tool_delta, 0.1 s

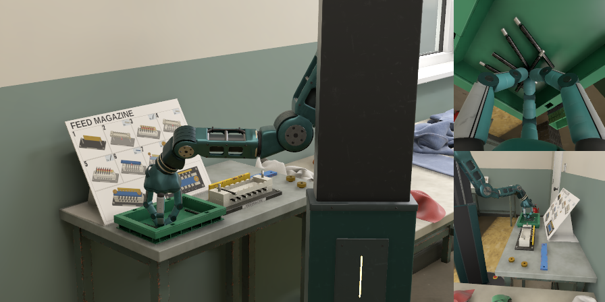R -170 679 1767, -4 100 2, 85 5 -53, 3, tips 0 -11 151, 8 5 150, -8 5 150. Base. Camera 707, 0 27 96, 100 0 0

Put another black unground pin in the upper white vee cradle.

R500501500499500500497t500504498i498498498m503498499 B500500500
